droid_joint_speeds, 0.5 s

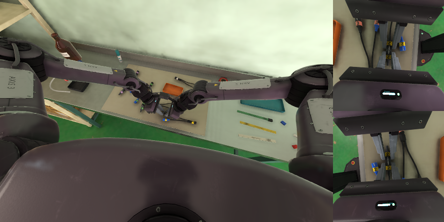R joints 85 24 -118 103 -34 -7 79, 410 49 19, 5 47 -88, 99 -11 0, 16. L joints 91 44 -125 106 -34 9 53, 414 86 19, -6 -48 -88, -99 12 0, 15. Torso joints 759. Base. Camera 119 10 628, 45 7 -89, 15 -99 0

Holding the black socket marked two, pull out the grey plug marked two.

[0.00, 0.01, 0.00, 0.01, 0.00, 0.00, -0.01, 1.00, 0.01, 0.04, -0.01, 0.00, -0.01, 0.02, -0.03, 1.00, 0.000, 0.000, 0.000, 0.000]
